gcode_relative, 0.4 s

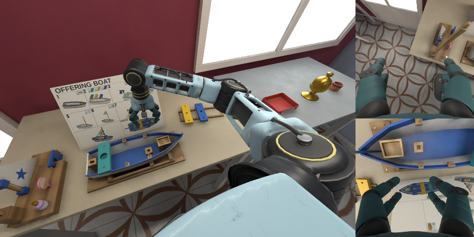R 508 -162 158, 2 4 -100, 36 93 4, 57, tips 19 -37 131, 19 37 131, -19 37 131, -19 -37 131. L 401 450 355, 44 13 -89, 3 -99 -13, 112, tips 19 66 131, 19 -66 131, -19 -66 131, -19 66 131. Base. Camera 116 -44 617, 52 -38 -76, -59 -81 0

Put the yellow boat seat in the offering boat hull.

T1 G91 G1 X5.7 Y-96.8 Z-16.7 A-0.1 B0.3 C-2.2 S57.2
